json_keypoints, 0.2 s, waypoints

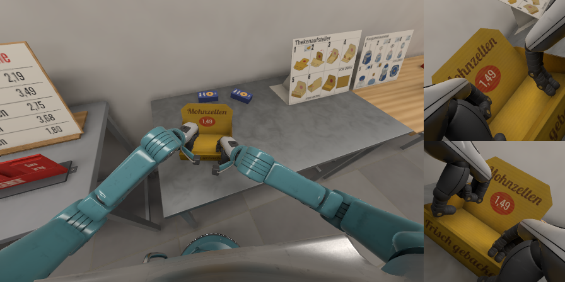R 442 -73 28, 15 25 -96, 99 -6 14, 34, tips 15 23 124, 21 71 125, 4 73 126. L 502 21 51, 19 -8 -98, -90 38 -21, 6, tips 16 -20 106, 20 -42 64, 6 -40 64. Base. Camera 164 -9 499, 60 -7 -80, -12 -99 0
{"right": {"points": [424.2, -103.2, 142.9, 415.2, -71.7, 24.3, 468.9, -74.8, 31.8], "thumb": [15.3, 22.8, 124.2], "index": [20.7, 71.1, 125.1], "middle": [3.7, 73.2, 126.0]}, "left": {"points": [478.5, 30.2, 168.8, 489.9, 25.7, 48.8, 513.2, 15.9, 54.1], "thumb": [16.2, -20.2, 106.1], "index": [20.3, -42.1, 63.9], "middle": [5.8, -40.0, 64.3]}, "base": [0.0, 0.0, 0.000]}

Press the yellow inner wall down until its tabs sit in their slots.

{"right": {"points": [424.4, -103.3, 141.6, 414.8, -71.8, 23.1, 468.3, -74.7, 30.3], "thumb": [15.3, 22.1, 124.1], "index": [20.7, 71.3, 125.1], "middle": [3.5, 72.2, 126.1]}, "left": {"points": [478.6, 30.3, 168.6, 490.1, 25.8, 48.5, 513.4, 16.0, 53.9], "thumb": [15.8, -19.5, 106.7], "index": [20.2, -41.3, 64.0], "middle": [5.8, -40.0, 64.2]}, "base": [0.0, -0.1, 0.000]}
